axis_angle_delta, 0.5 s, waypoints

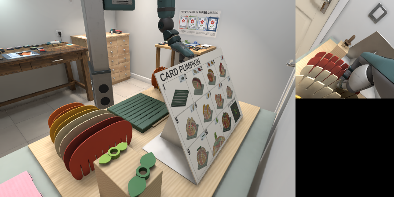R 257 -471 981, 2 -6 -100, 36 -93 6, 0, tips 15 39 125, 16 53 126, 6 44 74. Base. Camera -215 -1119 1246, 34 81 -47, 92 -39 1

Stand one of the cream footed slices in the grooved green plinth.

position: 0.0 0.0 1.0; thumb: 0.0 0.6 -0.2; index: 0.1 -0.7 -0.2; middle: 0.0 0.0 -0.5
base: 0.0 0.0 0.0
